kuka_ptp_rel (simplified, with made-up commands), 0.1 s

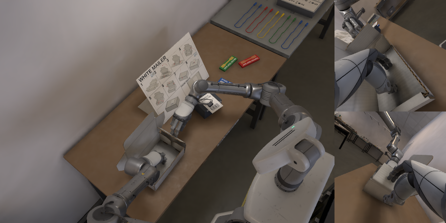R joints 27 50 -27 101 117 -62 -66, 559 -167 101, 1 53 -85, 1 85 53, 50, tips 13 18 134, 25 83 135, 7 84 136, -11 43 71. L joints 78 42 -105 106 81 -19 -17, 563 22 19, 10 -2 -100, 7 100 -1, 58, tips 13 -16 134, 26 -91 135, 7 -89 135, -11 -44 70. Torso joints 754. Base. Camera 96 428 1376, 37 -43 -82, -81 -58 -7

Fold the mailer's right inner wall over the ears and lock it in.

R: PTP_REL {A1 0.23, A2 -0.61, A3 -0.58, A4 0.40, A5 -0.88, A6 0.69, A7 0.72}
R: GRIP(50.5)
L: GRIP(60.1)
